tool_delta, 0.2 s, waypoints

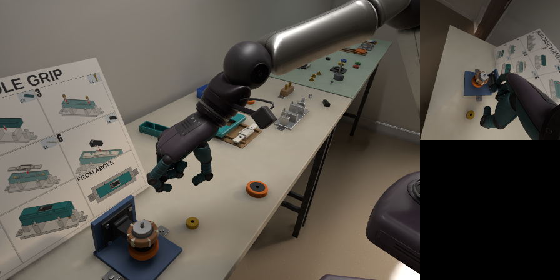R -27 355 416, 0 100 0, -90 0 -43, 23, tips 17 20 106, 16 73 108, 6 43 74, -10 41 64, -21 40 57. Base. Camera 1263, 3 52 85, 100 -7 0

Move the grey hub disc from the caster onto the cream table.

R520558500500500500501t500499500i499500500m500500500r500499501l500500502 B500500500
